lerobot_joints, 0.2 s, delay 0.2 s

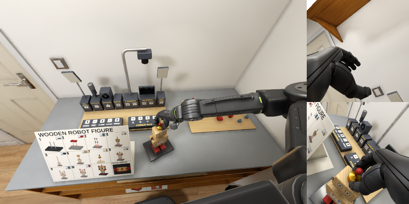R joints 83 59 -112 126 45 -36 64, 423 -115 1084, -13 22 -97, 88 48 -1, 18, tips 12 25 104, 20 56 105, 5 55 105, -8 36 47, -18 35 43. L joints 142 110 -116 137 48 -39 54, 462 361 1430, 78 -19 -59, -62 -13 -77, 50, tips 13 -8 104, 17 -71 106, 3 -70 105, -11 -71 102, -23 -72 92. Torso joints 931. Base. Head -12 48. Camera 131 -17 1600, 65 -14 -74, -21 -98 0
{"right_j1.pos": 83.4, "right_j2.pos": 58.8, "right_j3.pos": -111.6, "right_j4.pos": 125.9, "right_j5.pos": 45.1, "right_j6.pos": -36.5, "right_j7.pos": 63.8, "right_grip.pos": 22, "right_thumb_x.pos": 11.9, "right_thumb_y.pos": 24.7, "right_thumb_z.pos": 104.1, "right_index_x.pos": 19.7, "right_index_y.pos": 55.7, "right_index_z.pos": 105.2, "right_middle_x.pos": 5.2, "right_middle_y.pos": 54.9, "right_middle_z.pos": 105.4, "right_ring_x.pos": -8.2, "right_ring_y.pos": 35.8, "right_ring_z.pos": 47.4, "right_little_x.pos": -18.3, "right_little_y.pos": 35.1, "right_little_z.pos": 42.6, "left_j1.pos": 142.0, "left_j2.pos": 110.2, "left_j3.pos": -116.2, "left_j4.pos": 137.0, "left_j5.pos": 47.7, "left_j6.pos": -39.2, "left_j7.pos": 54.3, "left_grip.pos": 61, "left_thumb_x.pos": 12.5, "left_thumb_y.pos": -8.1, "left_thumb_z.pos": 104.3, "left_index_x.pos": 17.4, "left_index_y.pos": -70.7, "left_index_z.pos": 105.6, "left_middle_x.pos": 3.2, "left_middle_y.pos": -69.8, "left_middle_z.pos": 104.8, "left_ring_x.pos": -10.6, "left_ring_y.pos": -70.7, "left_ring_z.pos": 102.2, "left_little_x.pos": -23.1, "left_little_y.pos": -72.0, "left_little_z.pos": 91.7, "t1.pos": 931.3, "forward.pos": 0.0, "left.pos": 0.0, "turn_left.pos": 0.0, "pan.pos": -12.4, "tilt.pos": 48.0}

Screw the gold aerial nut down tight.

{"right_j1.pos": 71.9, "right_j2.pos": 53.6, "right_j3.pos": -102.2, "right_j4.pos": 133.9, "right_j5.pos": 23.2, "right_j6.pos": -69.8, "right_j7.pos": 106.4, "right_grip.pos": 4, "right_thumb_x.pos": 14.4, "right_thumb_y.pos": 37.8, "right_thumb_z.pos": 100.3, "right_index_x.pos": 18.7, "right_index_y.pos": 48.8, "right_index_z.pos": 103.4, "right_middle_x.pos": 5.0, "right_middle_y.pos": 46.5, "right_middle_z.pos": 102.3, "right_ring_x.pos": -8.3, "right_ring_y.pos": 35.1, "right_ring_z.pos": 48.0, "right_little_x.pos": -18.0, "right_little_y.pos": 35.1, "right_little_z.pos": 42.5, "left_j1.pos": 142.0, "left_j2.pos": 110.1, "left_j3.pos": -116.3, "left_j4.pos": 136.9, "left_j5.pos": 47.6, "left_j6.pos": -39.1, "left_j7.pos": 54.4, "left_grip.pos": 62, "left_thumb_x.pos": 12.5, "left_thumb_y.pos": -8.2, "left_thumb_z.pos": 104.2, "left_index_x.pos": 17.9, "left_index_y.pos": -70.8, "left_index_z.pos": 105.6, "left_middle_x.pos": 3.2, "left_middle_y.pos": -70.3, "left_middle_z.pos": 105.3, "left_ring_x.pos": -10.6, "left_ring_y.pos": -71.0, "left_ring_z.pos": 102.2, "left_little_x.pos": -23.2, "left_little_y.pos": -72.0, "left_little_z.pos": 91.8, "t1.pos": 930.9, "forward.pos": -0.1, "left.pos": 0.0, "turn_left.pos": 0.0, "pan.pos": -12.4, "tilt.pos": 48.0}
